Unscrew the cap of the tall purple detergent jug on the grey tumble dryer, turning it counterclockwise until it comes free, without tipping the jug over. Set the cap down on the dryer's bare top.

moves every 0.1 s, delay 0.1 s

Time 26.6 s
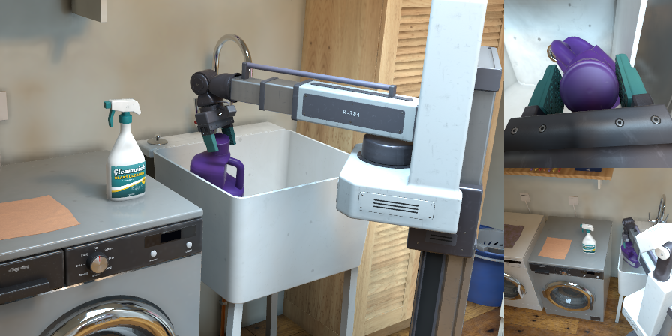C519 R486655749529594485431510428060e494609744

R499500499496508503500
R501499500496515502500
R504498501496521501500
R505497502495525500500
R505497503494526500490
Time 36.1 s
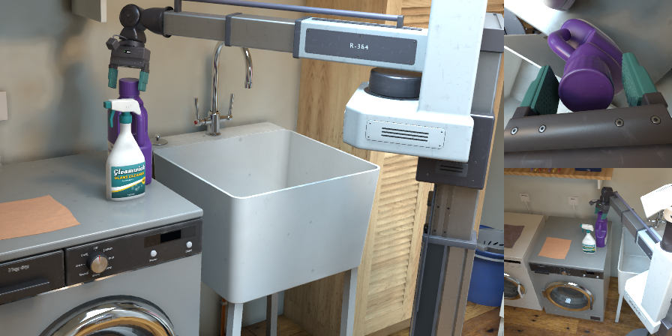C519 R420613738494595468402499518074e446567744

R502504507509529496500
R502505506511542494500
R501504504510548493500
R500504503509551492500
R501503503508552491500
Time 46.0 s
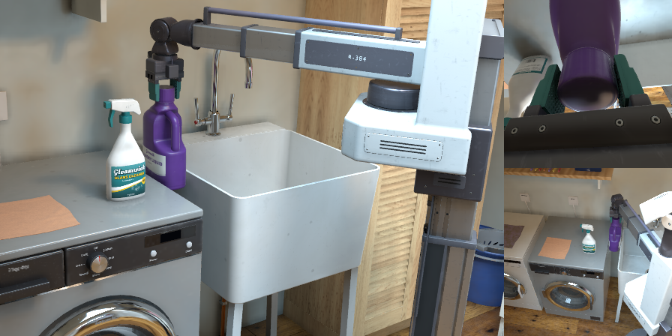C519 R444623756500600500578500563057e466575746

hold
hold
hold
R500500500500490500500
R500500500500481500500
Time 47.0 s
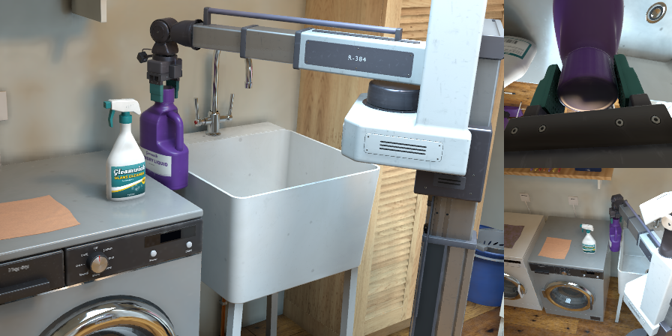C519 R444623756500600499545501589057e467575746

R500500500501466499500
R500500500501463499500
R501500500500460499500
R501500500500455500500
R501500500501454500500
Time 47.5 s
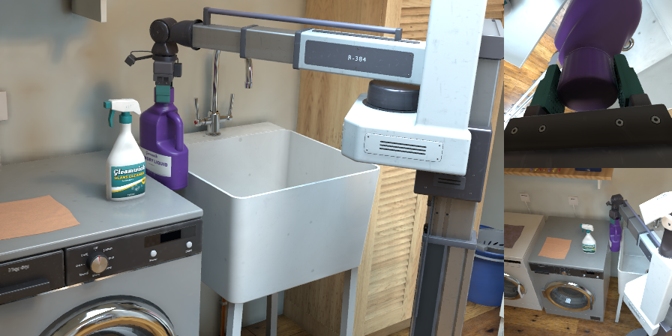C519 R444623756500600500483501599057e466575746

R500500500501459499500
R500500500501467499500
R501500500500481500500
hold
R501500500500499500500
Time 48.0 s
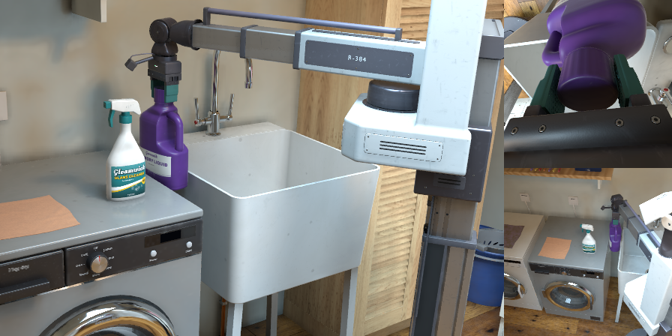C519 R444623756500600500435500576057e467575746

hold
hold
R500497500
R500491500e500493500
R500482500e500484500
R501475500e500477500
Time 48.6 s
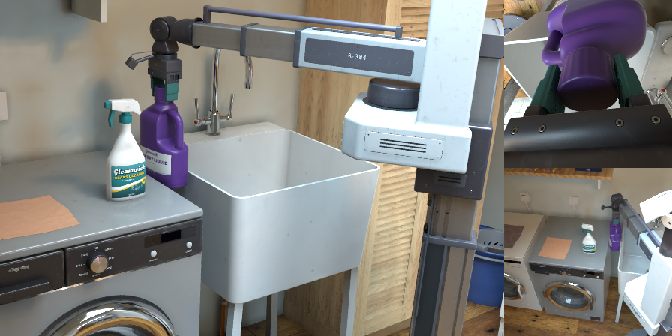C519 R444620756500600500434500576057e466571746

R501472500e500475500
R501475500e500478500
R501482500e500485500
Re500494500
R500499499
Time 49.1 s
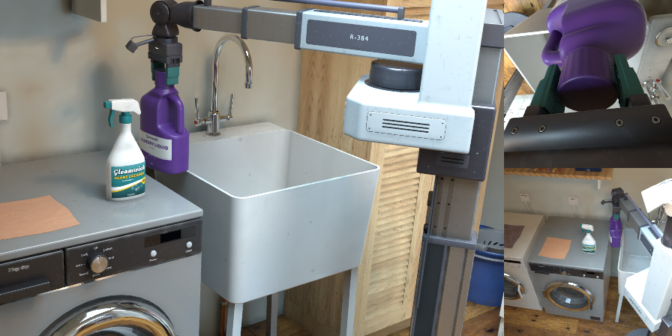C519 R444610757501600500435500576057e466562746

hold
hold
hold
R495500497500506500500
R489500492500512501500
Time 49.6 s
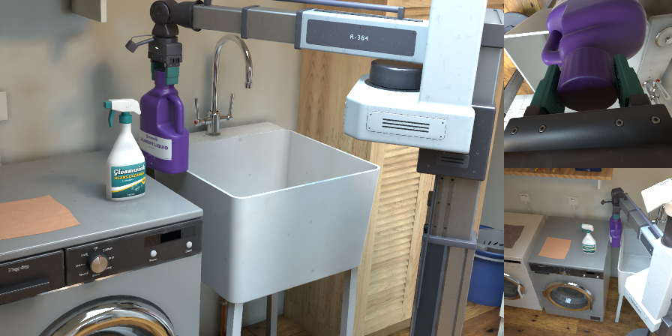C519 R443611756501600500436500577057e466562746

R481500487500520501500
R477500484499525501500
R474500482499529500500
R473500480500530500500
R472500480500531500500
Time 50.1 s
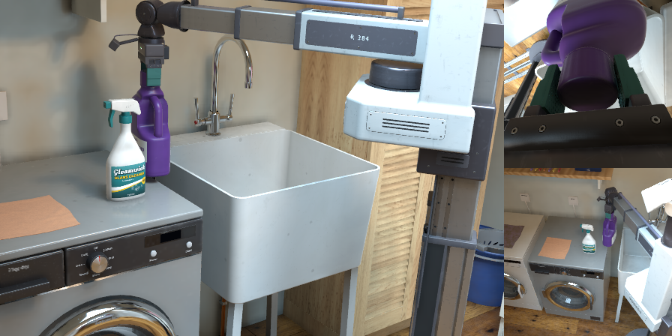C519 R432611748500600500475500597057e455562740

R472500480500531501500
R472500481500531501500
R472500481500531500500
R472500481499531500500
R472500482499531500500
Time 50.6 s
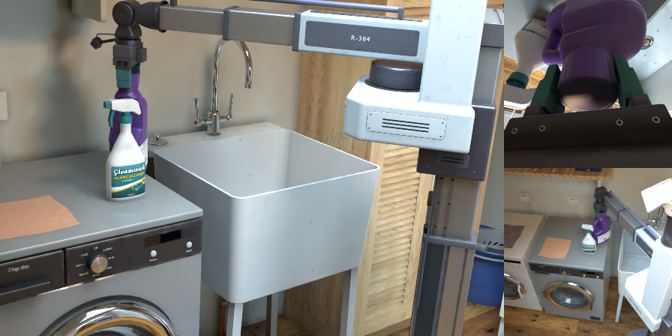C519 R418611738500600500529500596057e442562731

R470500484500531501500
R469500487500531500500
R468500491500532500500
R468500495500531500500
R468500503500531500500
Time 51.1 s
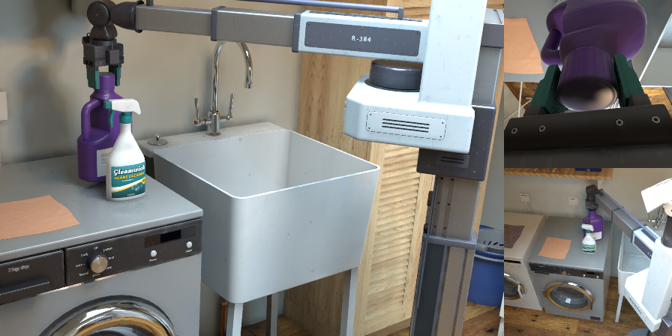C519 R402611732500600500575500567057e427562727

R469500510500531501500
R472499518500532501500
R474499521500531500500
R478499521500528500500
R482500517500523500500
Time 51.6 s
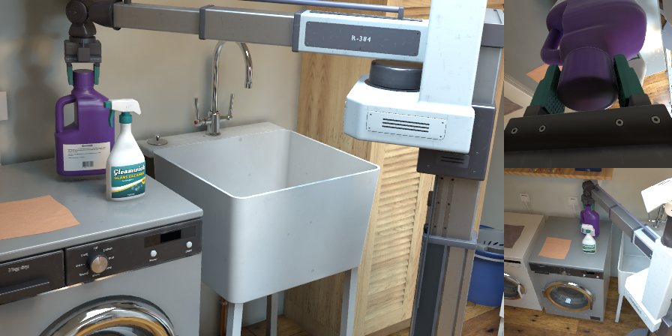C519 R388611740500600499598500520057e412562734

R487499514500518500500
R492499510500513500500
R496499506
hold
R500499500500500500500
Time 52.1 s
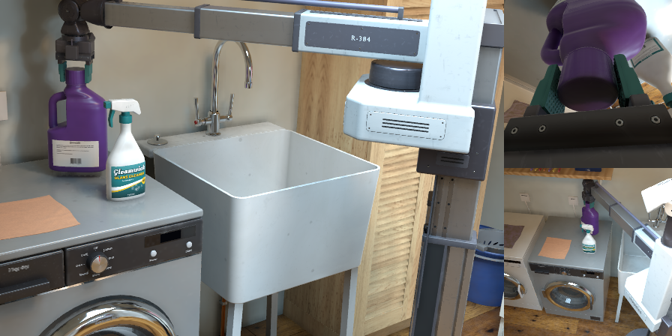C519 R384611744500600499600500500057e408562738

hold
hold
hold
R501500499
R501504499e500507499
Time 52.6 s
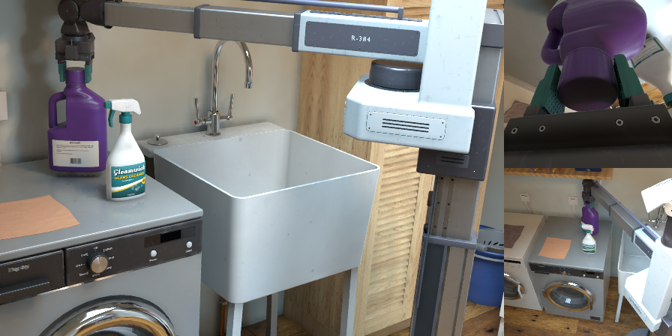C519 R384611744500600499600500500057e408562738

R501510500e500513499
R500514500e500517500
R500512500e500515500
Re500508499
R500497500
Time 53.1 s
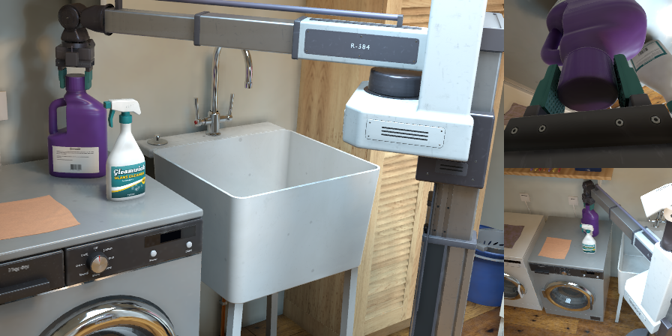C519 R384615744500600500600500500057e408566738

hold
hold
hold
hold
hold
R501500500e500503500
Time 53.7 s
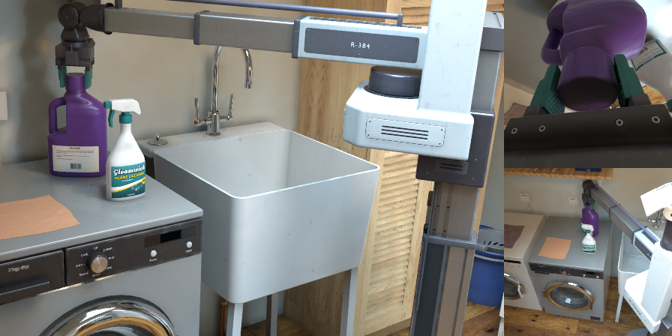C519 R384615744500600499600500500057e408566738

R501502500e500505500
Re500505500
hold
hold
hold
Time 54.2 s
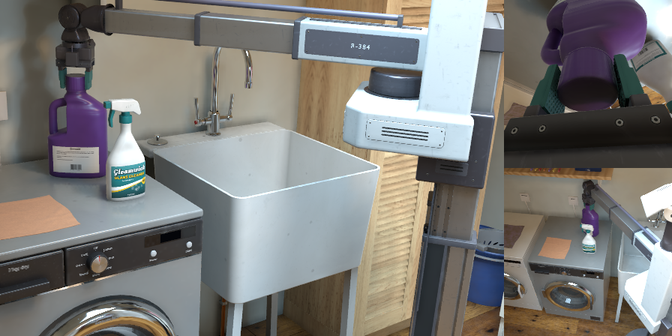C519 R384615744500600500600500500057e408567738

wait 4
R500501500
hold
hold
hold
R499501501
hold
hold
R499501500500489500504
R499501500500477500500
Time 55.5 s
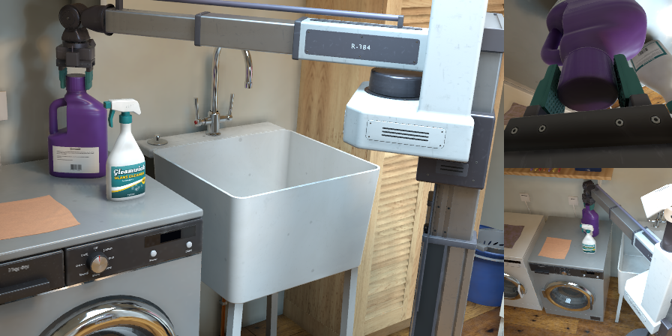C519 R384615744499600500600501505057e408567738

R499501500500465499500
R499501500500457499500
R499501500500450499500
R499501500500445499500
R499501500500444499500
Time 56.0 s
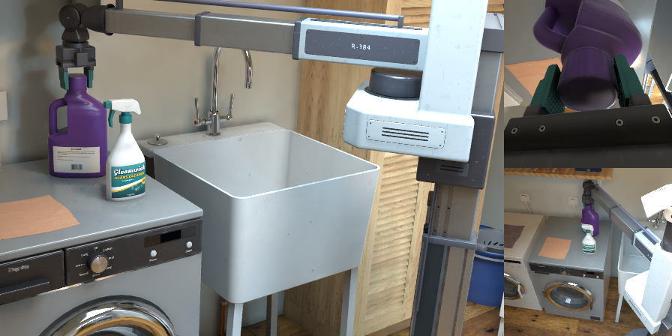C519 R384615744499600500570501571057e408567738

R499502500500443500500
R499502500500443500500
R499502500500443500500
R499502500501442500500
R498502500501443500500
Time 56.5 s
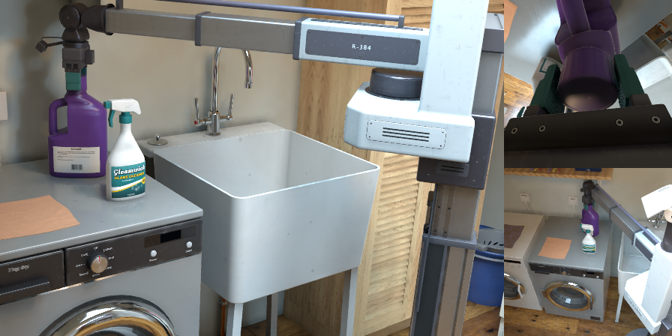C519 R384615744500600499481501598057e408567738

R498502500500443500500
R498502500500443500500
R499502499500443501500
R499502499500443501500
R498503499500443501500
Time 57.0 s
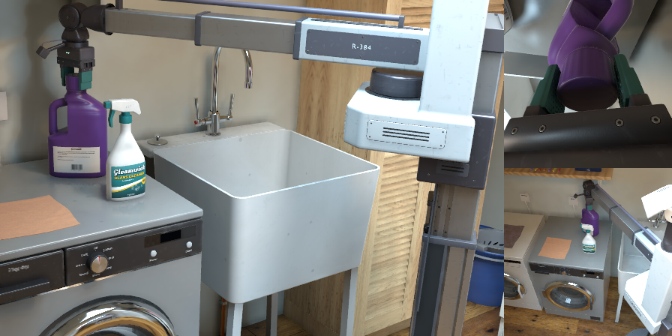C519 R384615744500600499408501540057e408567738

R498503500500443501500
R498503500500443501500
R498503500500445501500
R498502500500452500500
R498501501500461500500
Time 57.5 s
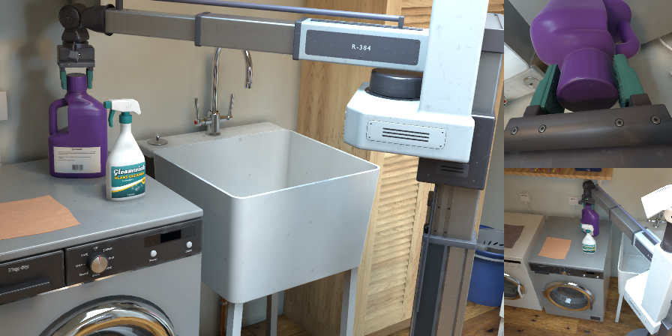C519 R384615744500600499413500450057e408567738

R498501501500477500500
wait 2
R499501500
hold
R499499500
R499492500e501493500
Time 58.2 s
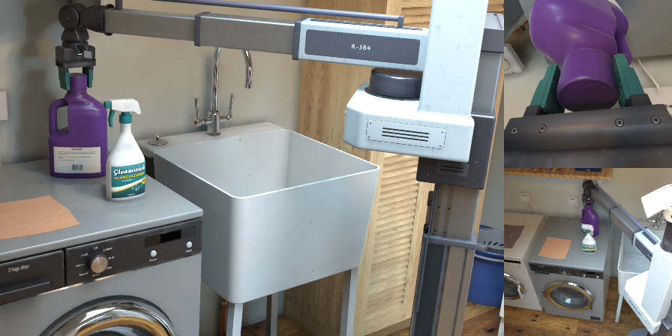C519 R384615744500600499425500434057e408567738

R499483500e501485500
R500476500e501478500
R501477500e501479500
R500486500e501486500
hold
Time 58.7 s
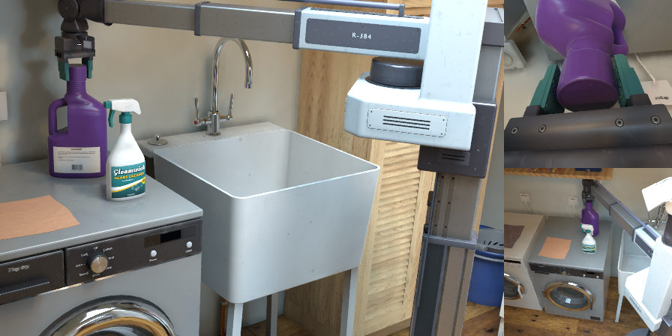C519 R384607744500600499425500434057e408558738

hold
hold
R500499500
R500497500
hold
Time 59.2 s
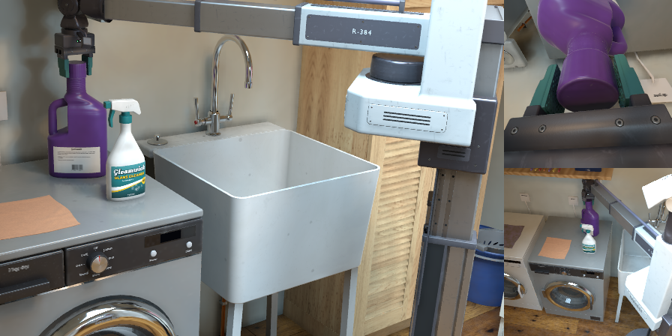C519 R384606744500600499425500434057e408557738

hold
hold
R510500495500503500500
R522500488501507501500
R536499481501512501500
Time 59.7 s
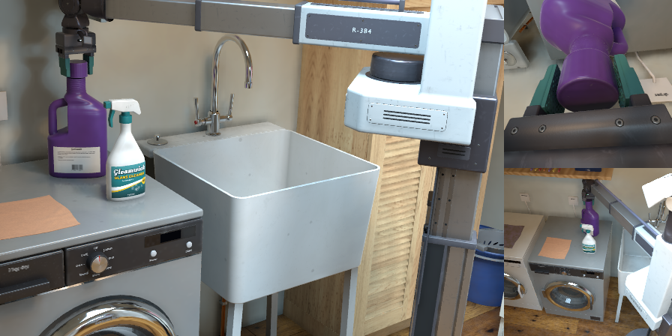C519 R387606742500600500422500437057e412557736

R545499478500515500500
R552500481499517499500
R556500486499518499500
R555500493500517500500
R550500499500516500500
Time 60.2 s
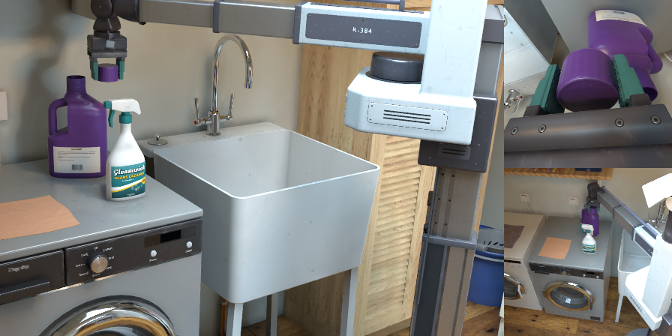C519 R410606735499600500409499459057e432557729

R540500502500512499500
R528500503500509499500
R515500501
R505500500500502500500
hold
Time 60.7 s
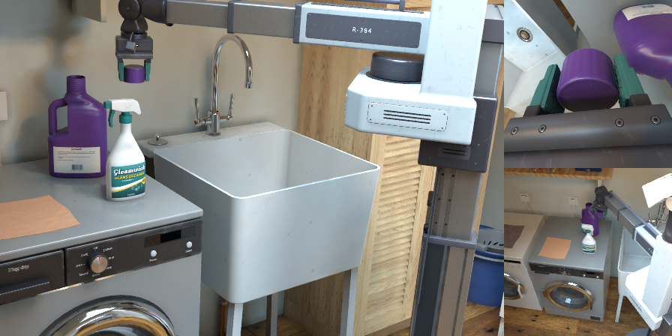C519 R425606735500600500403500475057e450557729

hold
R500500500
hold
hold
R500500501
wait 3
R500501500
R500504500e500504500
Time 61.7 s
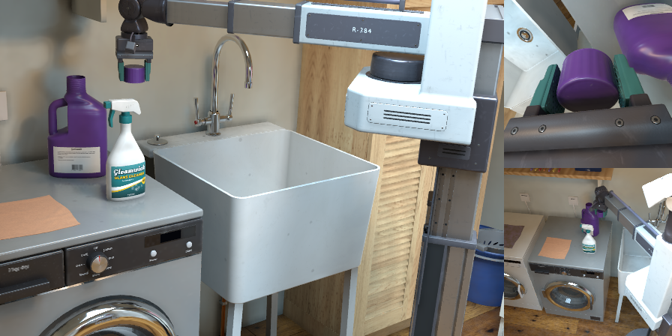C519 R425606736499600500403500475057e450557729

R500509500e500509500
R500514500e500514500
R500518500e500518500
R500522500e500521500
R500526500e500523500
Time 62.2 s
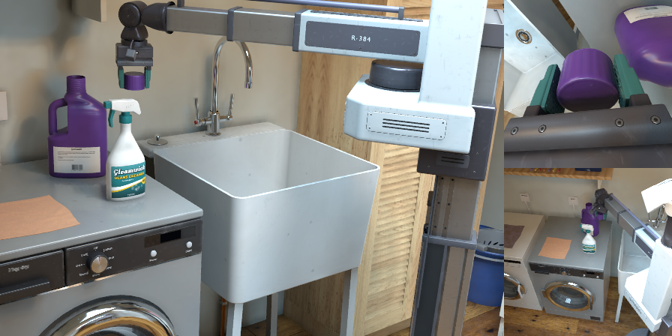C519 R425613736499600500403500475057e450564729

R500530500e499525500
R500531500e499524500
R500531500e499524500
R500531500e499524500
R500531500e500524500
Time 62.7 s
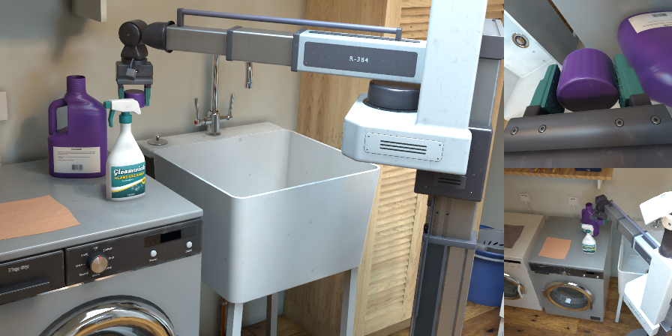C519 R425625736500600500403500475057e450577729

R500531500e500524500
R500530500e500524500
R500530500e500524500
R500530500e500524500
R500530500e499524500
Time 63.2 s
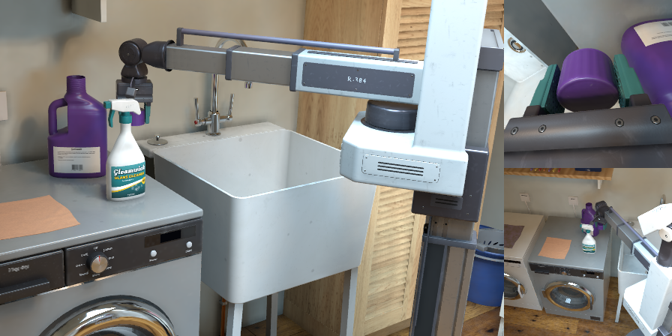C519 R425638736500600500403500475057e450589729

R500530500e500524500
R500530500e500524500
R500532500e500524500
R500531500e500524500
R500531500e500524500
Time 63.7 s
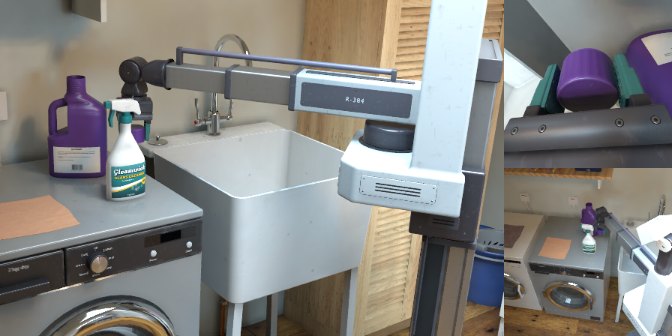C519 R425651736500600500403500475057e450602729

R500531500e500524500
R500531500e500524500
R500531500e500524500
R500530500e500524500
R500531500e500524500
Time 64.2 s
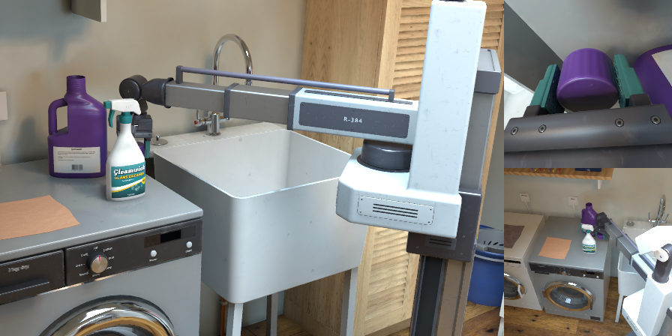C519 R425663736500600500403500475057e450614729

R500531500e500524500
R500530500e500524500
R500527500e500524500
R500523500e500523500
R500517500e500517500
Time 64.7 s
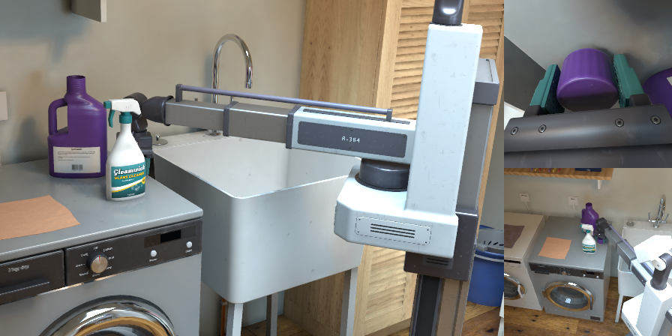C519 R425675736500600500403500475057e450627729

R500510500e500510500
hold
hold
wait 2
R500500500500500500500
hold
